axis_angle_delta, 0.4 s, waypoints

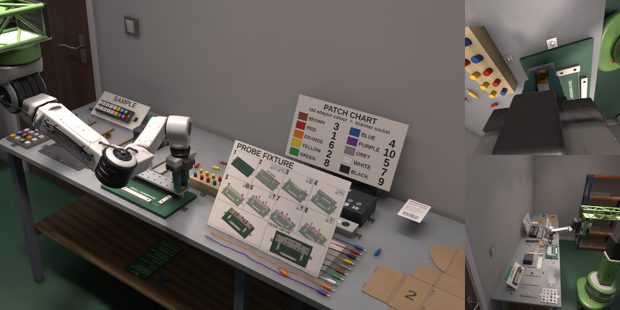R 705 -277 71, 0 0 -100, -100 10 0, 25. Base. Camera -480 -1333 1079, 71 50 -49, 59 -81 3

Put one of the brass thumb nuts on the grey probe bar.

position: 0.1 -0.2 0.1; rotation: 0.00 -0.01 -1.00 44.7; gripper: 1.6
base: 0.0 0.0 0.0
